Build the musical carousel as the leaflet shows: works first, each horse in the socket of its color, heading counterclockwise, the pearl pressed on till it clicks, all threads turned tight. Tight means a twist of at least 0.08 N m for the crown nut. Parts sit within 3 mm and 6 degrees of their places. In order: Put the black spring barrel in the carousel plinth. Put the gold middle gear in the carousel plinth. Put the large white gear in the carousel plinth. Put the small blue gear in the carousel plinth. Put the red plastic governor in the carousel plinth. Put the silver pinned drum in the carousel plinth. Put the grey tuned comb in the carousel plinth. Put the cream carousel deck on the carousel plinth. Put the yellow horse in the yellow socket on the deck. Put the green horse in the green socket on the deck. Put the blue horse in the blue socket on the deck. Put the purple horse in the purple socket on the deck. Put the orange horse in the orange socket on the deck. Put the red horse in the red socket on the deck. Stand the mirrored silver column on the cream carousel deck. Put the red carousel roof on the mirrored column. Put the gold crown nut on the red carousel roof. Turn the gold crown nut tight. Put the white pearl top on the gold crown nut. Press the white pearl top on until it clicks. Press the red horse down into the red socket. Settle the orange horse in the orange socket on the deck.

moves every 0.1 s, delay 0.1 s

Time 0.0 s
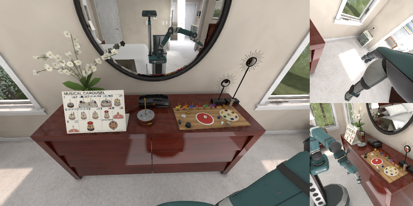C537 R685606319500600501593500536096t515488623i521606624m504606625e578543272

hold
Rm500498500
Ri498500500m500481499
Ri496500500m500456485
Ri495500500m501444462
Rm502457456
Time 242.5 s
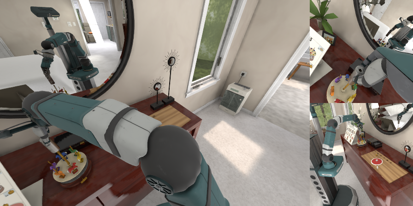C537 R392595317484597482426500567013t515527624i515567625m506545563e505544274

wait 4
R501500499
hold
hold
hold
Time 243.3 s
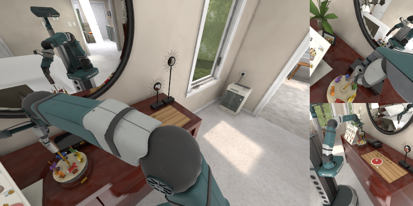C537 R392595317484597482426500567013t515527624i515567625m506545563e505544274

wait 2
R500501499
R500504499
R500505500
R501506500
R501506500
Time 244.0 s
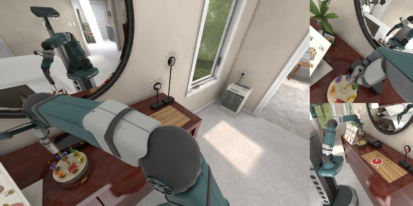C537 R392596317484597482426500567013t515527624i515567625m506545563e505544274

R500505500
R500504500
hold
hold
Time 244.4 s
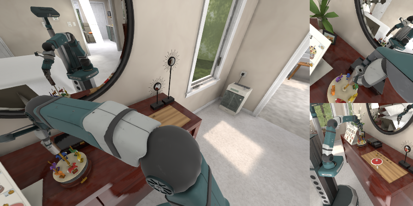C537 R392598317483597482426500567013t515527624i515567625m506545563e505544274

R500499500
R500495500
R500492500
R500490500
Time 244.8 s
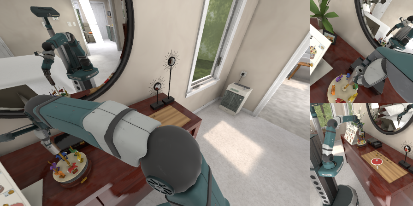C537 R392598317484597482426500567013t515527624i515567625m506545563e505544274

hold
hold
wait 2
R500500501
R500500502
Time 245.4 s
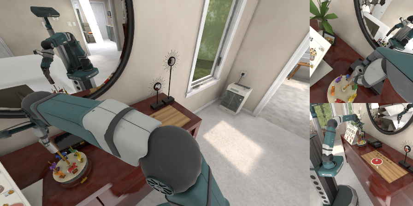C537 R392595317484597482426500567013t515527624i515567625m506545563e505544274

R500502501
R500505500
R500506500
R500505500
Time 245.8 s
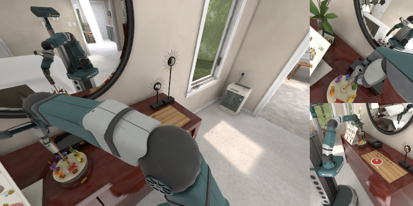C537 R392596317484597482426500567013t515527624i515567625m506545563e505544274

R501505500
R501505500
R500503500t500511498i502489497
hold
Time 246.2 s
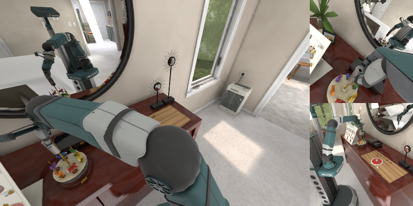C537 R392598317484597482426500567013t515527624i515567625m506545563e505544274

hold
hold
R501508500
R501517500
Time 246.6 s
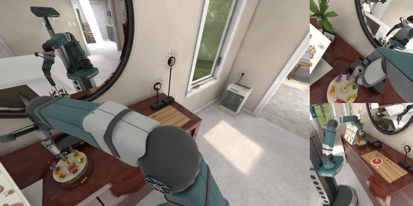C537 R392599317484597482426500567014t514527625i515566625m506545563e505544274

R500522501
R500524501
R500525500
R500525500
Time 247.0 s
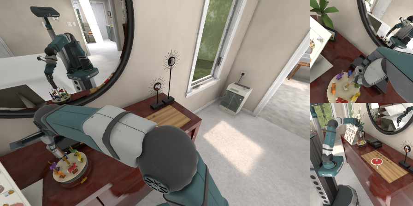C537 R392606318484597482426500567014t514527625i515566625m506545563e504545275

R500526500
R500526500
R500523500
R500518500
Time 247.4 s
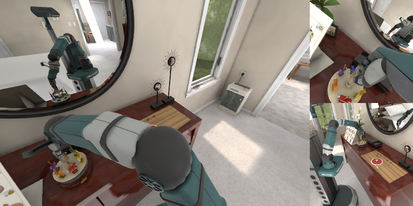C537 R392619317484597482426500567014t513527625i515566625m506545563e502546275

R500512500t503511497i501490497
R500508500
R500505500
hold
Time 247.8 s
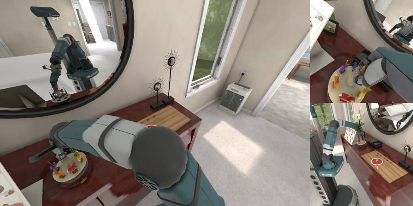C537 R392625318484597482426500567014t514527625i515566625m506545563e500547276

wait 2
Rt501506499i501495499
Rt499500500i500499500
Rt500498500i500502500
Rt500496500i500504500
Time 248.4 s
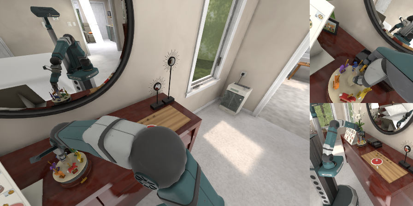C537 R392626318484597482426500567015t514526625i515567625m506545563e500547276

Ri500503500
hold
Rt501499500m500499505
Rm500498507
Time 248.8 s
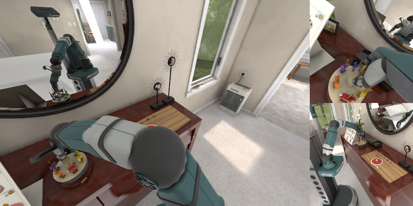C537 R392626318484597482426500567020t514523625i515570625m506545563e500547276

Rm500498508
Rm500500503
Rm500500502
Rm500500502
Rm500500502
R500495500m500500502
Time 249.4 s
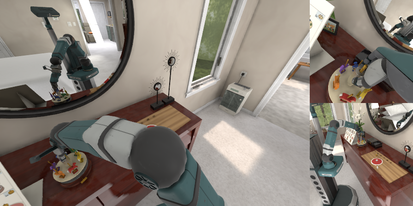C537 R392626318484597482426500567019t514523625i515571625m506542571e500547276

R500486500m500501502
R505476504500501500500
R514470511501502499500
R526478522502503499500m500501501
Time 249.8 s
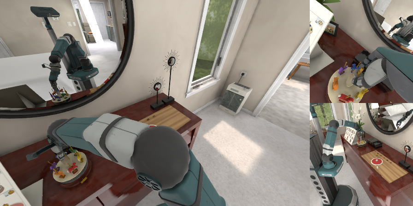C537 R392622318484597482426500567019t514523625i515571625m506543573e502546276

R539499534503505498500
R547515540503506497500
R549520543503506497500
R550520544503507497500
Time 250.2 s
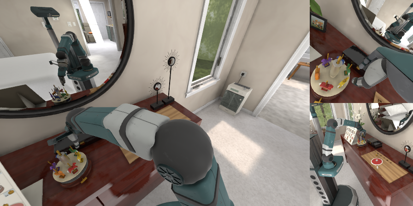C537 R408618331485598486431499572020t515523625i515571625m507544574e511542276

R550520544503507497500
R550519544503507497500
R551519545502508496500
R551520546502508496500
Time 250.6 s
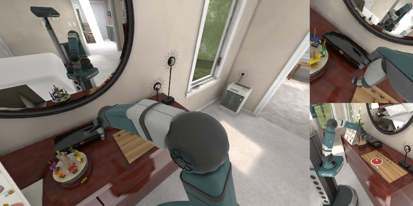C537 R426625347487599491438499578020t515523625i515571625m507544574e517540279

R551520545502508496500
R554520542502508497500
R557520538503508497500
R560519531502508496500
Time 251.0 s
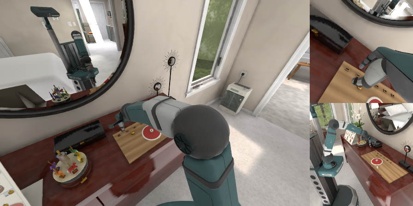C537 R451635368492600496449500586020t515523625i515571625m507544574e521541285

R564519524502508496500
R565518519502508496500
R562517516501508496500
R552515513501506497500
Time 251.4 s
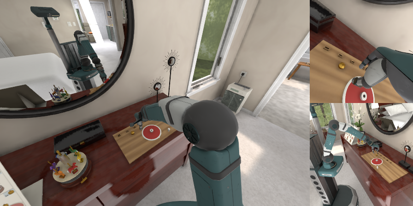C537 R477643378496600499460499591020t515523625i515571625m507544574e526541289

R537511510501504497500
R522505506500503498500
R511502503
hold
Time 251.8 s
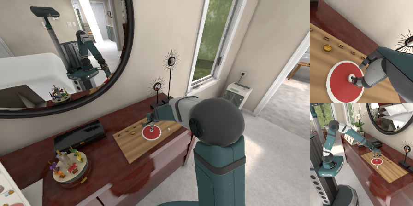C537 R493648382500600500466500594020t515523625i515571625m507544574e530541291

hold
hold
R500506499t500499500i500501500
R500513499
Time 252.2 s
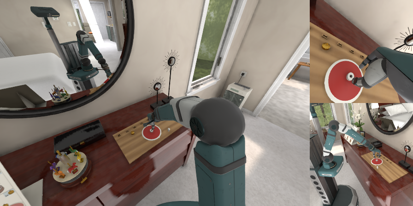C537 R494648382500600500467500594020t515523625i515571625m507544574e530541291

R500517499
R500518499
R500516499
R500513499
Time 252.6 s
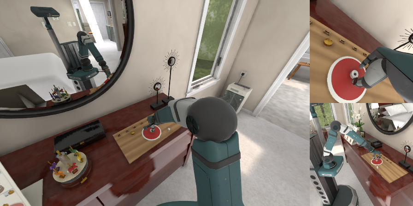C537 R494655382500600500467500594021t514522625i515572625m506544574e529543294

R500507500
Rt501500500
hold
hold
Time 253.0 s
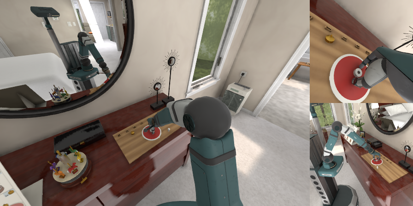C537 R494658382500600500467500594021t514522625i515572625m506544574e528544296

Rt500506500i500495500
R499500500
hold
Rt500505500i500495500
Rt500505500
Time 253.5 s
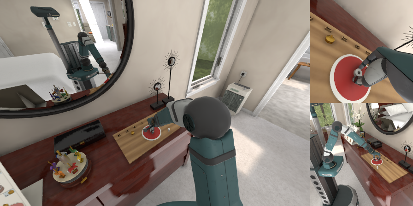C537 R494658382500600500466500594014t515527625i515568625m507544574e528544296

Rt500502500i500495500
Rt500500499i501495500
R500500500500500500500i501494500
R500499499i501493500
R497491497500499500500t501508498i501495498
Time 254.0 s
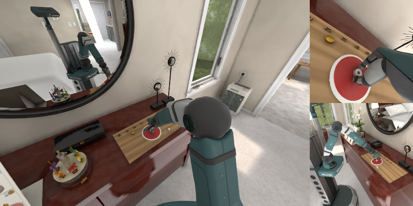C537 R493658382500600500467500594012t515527624i515563626m507544574e528544296

R492482495500498500500t501515497i501491496m500500497
R477474486500494500500t502520495i502486494
R461470476500490500500m500500497
R452469470500488500500t502516496m500500497
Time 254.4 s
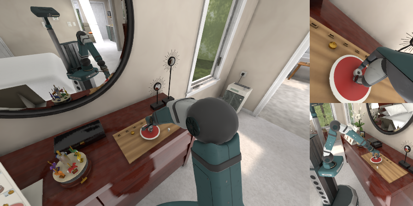C537 R488651378500600500462500593009t515529624i515563625m507544572e528542291

R449470468500487500500m500500497
R447470467500487500500m500500497
R445470466500487500500
R444469465499487500500t501516495m500500497
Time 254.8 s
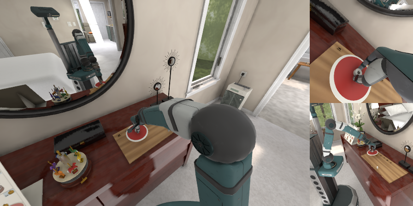C537 R468638366500600500445500584009t515530624i515563625m507544569e527538281

R444469465499487500500
R445470465500487501500
R445470465500487501500m500500497
R445470465500488501500
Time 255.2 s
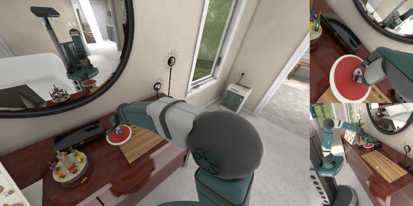C537 R445625352501600500430500571009t515530624i515563625m507544566e525537275

R444470464499488501500
R445470464499489500500
R445470465500489500500
R445470465500489501500
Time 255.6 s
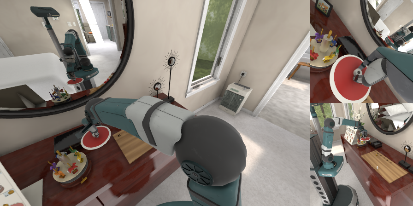C537 R422612338501600500418501557009t515530624i515563625m507544564e518539274

R446473465500490501500
R449486466500491501500
R455501470500492501500
R472513481
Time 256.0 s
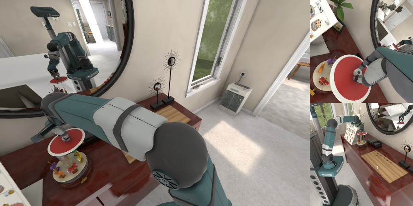C537 R402602325500600500411500545009t515530624i515563625m507544563e506544275

R488518491500498501500
R497512496
R499504498500500500500
hold
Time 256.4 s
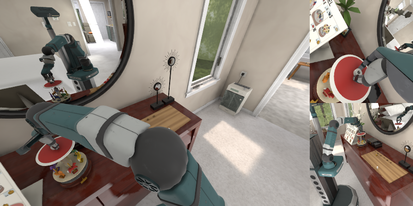C537 R392607319500600500408500539009t515530624i515563625m507544563e501547275

hold
hold
R501500498
R501501497
R501502498500500500500
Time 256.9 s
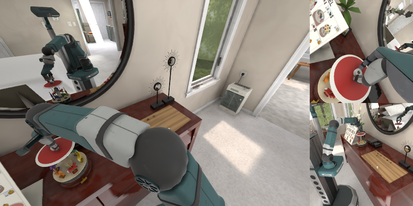C537 R392608318500600500408500540009t515530624i515563625m507544563e501546275

R500504499
R500505500
R500505500
R500505500
